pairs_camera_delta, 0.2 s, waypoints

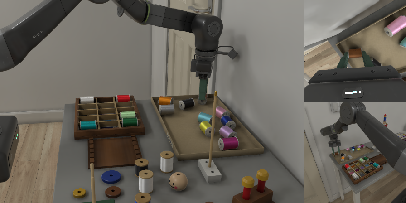R 171 -27 1222, -1 93 38, -22 37 -90, 42. Base. Camera 471, 1 -93 -38

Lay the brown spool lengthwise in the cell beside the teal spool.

position x=+0 y=-6 z=-2 rotation rx=+0.0 ry=+0.0 rz=+0.0 grip=-3 | base forward=+0 left=+0 turn_left=+0.0
